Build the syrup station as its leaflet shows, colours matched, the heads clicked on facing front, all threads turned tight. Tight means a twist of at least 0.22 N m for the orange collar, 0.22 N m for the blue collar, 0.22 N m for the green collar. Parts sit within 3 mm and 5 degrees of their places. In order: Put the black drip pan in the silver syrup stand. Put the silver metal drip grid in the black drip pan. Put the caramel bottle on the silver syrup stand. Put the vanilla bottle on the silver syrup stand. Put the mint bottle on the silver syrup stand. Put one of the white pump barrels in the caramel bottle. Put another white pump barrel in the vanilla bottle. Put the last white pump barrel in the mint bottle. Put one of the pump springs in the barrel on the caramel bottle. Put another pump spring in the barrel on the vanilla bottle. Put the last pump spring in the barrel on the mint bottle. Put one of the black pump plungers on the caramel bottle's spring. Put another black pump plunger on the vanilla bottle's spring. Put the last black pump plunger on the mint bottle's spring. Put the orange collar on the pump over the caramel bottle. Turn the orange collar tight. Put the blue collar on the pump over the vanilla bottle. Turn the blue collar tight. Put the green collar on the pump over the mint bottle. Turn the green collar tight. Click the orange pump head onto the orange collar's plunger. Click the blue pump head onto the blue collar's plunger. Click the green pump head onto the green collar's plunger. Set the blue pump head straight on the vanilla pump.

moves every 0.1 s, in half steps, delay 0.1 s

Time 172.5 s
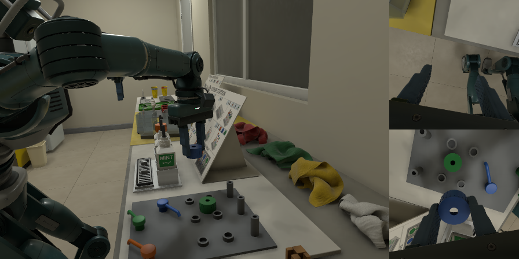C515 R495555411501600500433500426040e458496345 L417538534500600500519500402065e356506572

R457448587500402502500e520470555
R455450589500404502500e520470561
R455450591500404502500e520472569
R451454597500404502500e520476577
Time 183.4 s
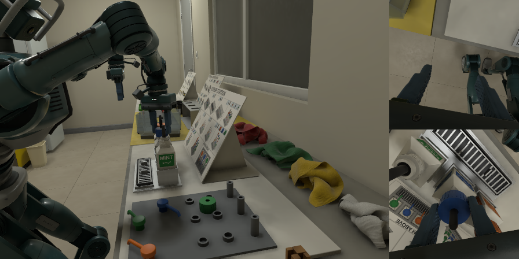C515 R470557462501600500413501549040e467483390 L417538534500600500519500402065e356506572

R498502498500612502500
R498502498500612502500
R498502500500610500500
R498502500500610500500e484472514
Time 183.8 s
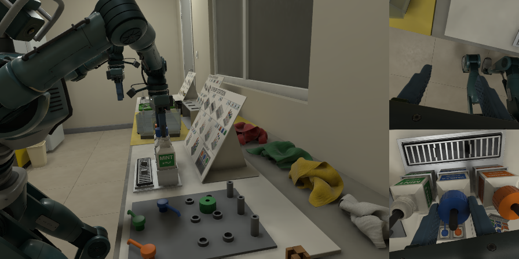C515 R470557462501600500478500598040e464478392 L417538534500600500519500402065e356506572

R498502498502610500500
R498502498502610500500
R498504498500610502500
R498504498500604502500e477472521
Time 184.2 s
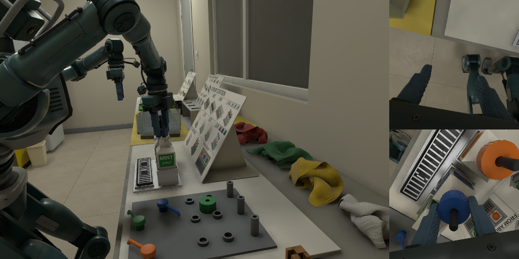C515 R469557462501600500558499582040e460472395 L417538534500600500519500402065e356506572

R500504498500580500500
R500504498500548500510
R500504498498512500509
R500502500498478500500
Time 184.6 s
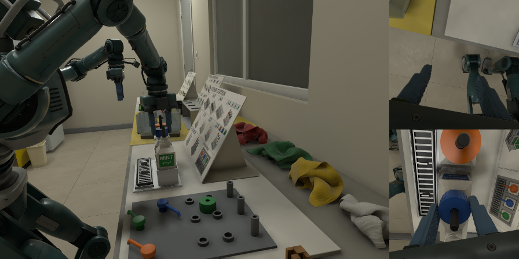C515 R469558462500600500590500544048e456467398 L417538534500600500519500402065e356506572

R500498502500438500500
R500498502500406502500
R500500502500392500500
R500500500500390500500
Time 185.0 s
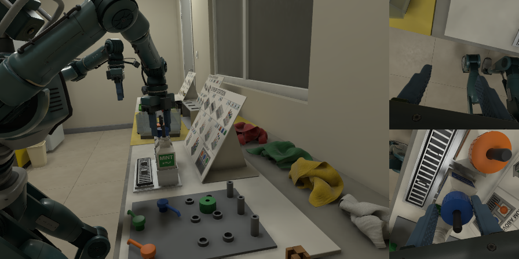C515 R469558462500600500556500583049e459471396 L417538534500600500519500402065e356506572

R500500500498390500500
R500500500498390500500
R500500502500390500500
R500500502500390500500
